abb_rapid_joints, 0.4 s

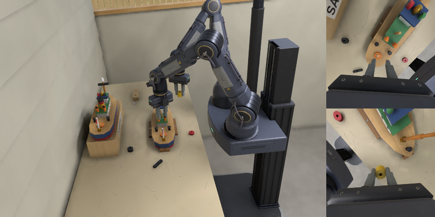R joints 7 8 10 132 -31 46 -34, 309 -226 129, 1 0 -100, 87 -50 1, 28. L joints -28 33 -2 102 -19 54 -21, 424 42 156, 2 -4 -100, -87 -49 0, 28. Torso joints 507. Base. Camera 422 1258 914, 0 -86 -51, -100 5 -8
T_ROB_R: MoveAbsJ [7.3,7.9,10.5,132.0,-31.2,45.5,-33.8], vmax, fine, tool0;
T_ROB_R: g_MoveTo 28.3;
T_ROB_L: MoveAbsJ [-28.5,33.0,-1.9,102.2,-19.2,53.9,-21.2], vmax, fine, tool0;
T_ROB_L: g_MoveTo 28.3;
Set_torso [506.7];
Set_base [0.0,0.0,0.0];

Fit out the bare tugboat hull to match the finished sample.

T_ROB_R: MoveAbsJ [-3.4,16.4,16.4,118.7,-28.8,56.0,-22.1], vmax, fine, tool0;
T_ROB_R: g_MoveTo 16.0;
T_ROB_L: MoveAbsJ [-29.1,30.0,-12.4,103.6,-15.4,52.6,-2.2], vmax, fine, tool0;
Set_base [-0.1,0.0,0.0];
